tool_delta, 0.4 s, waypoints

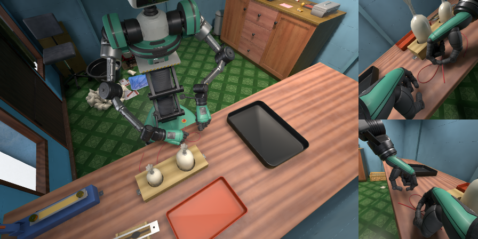R -20 777 478, 36 84 41, 92 -26 -29, 0, tips 18 39 107, 19 51 108, 7 45 63, -10 43 56, -22 42 51. L 68 779 532, -10 99 -4, -21 1 98, 4, tips 17 -33 106, 18 -61 108, 6 -43 74, -10 -40 66, -21 -39 60. Base. Camera 796, -4 80 60, 100 5 0

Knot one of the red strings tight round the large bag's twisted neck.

R500500499500500499500t501508495i502492494m500500501r500500500l501499501 L509474516501499528500t500501500i500500500m500500500r500500500l500500500 B500500500
